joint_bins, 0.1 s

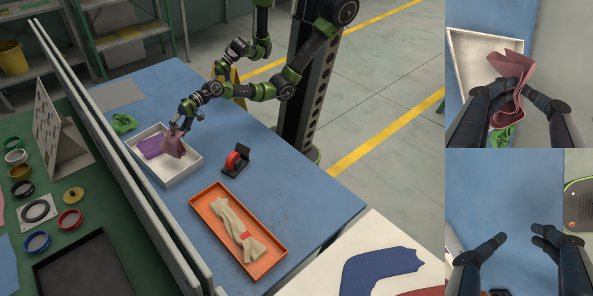R joints -25 -16 138 -26 -72 -153, 433 -130 104, 27 -3 -96, -96 10 -27, 39, tips 0 -29 145, 12 28 146, -12 28 146. L joints -15 28 82 -39 -32 -143, 814 95 175, 69 6 -72, 72 6 69, 0, tips 0 9 144, 12 -9 146, -12 -8 145. Torso joints 578. Base. Camera 1140 888 944, -40 -57 -72, -80 60 -3

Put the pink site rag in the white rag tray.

128 128 128 128 128 128 79 128 128 128 128 128 128 128 128 128 129 134 117 121 132 136 1 128 128 128 128 128 128 128 128 128 128 128 128 128
